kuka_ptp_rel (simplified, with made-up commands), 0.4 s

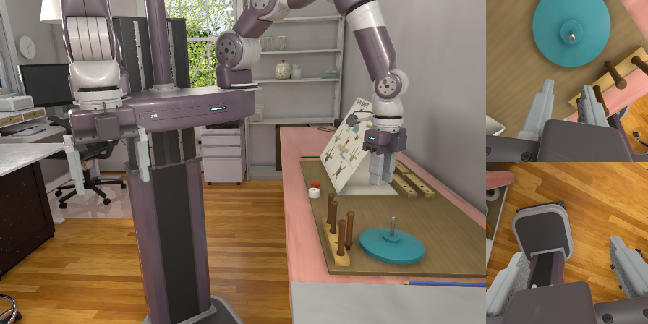R joints 9 18 19 126 0 17 -9, 343 -231 283, 0 0 -100, 0 -100 0, 94. L joints 25 42 27 85 0 25 -25, 436 363 183, -1 0 -100, 0 -100 0, 31. Torso joints 824. Base. Camera 910 -303 472, -82 48 -30, 51 86 -4

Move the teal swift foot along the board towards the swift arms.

R: PTP_REL {A1 0.03, A2 -0.08, A3 0.02, A4 0.10, A5 0.02, A6 -0.07, A7 -0.05}
L: PTP_REL {A1 -1.45, A2 9.90, A3 -1.85, A4 -9.10, A5 0.01, A6 1.03, A7 1.44}
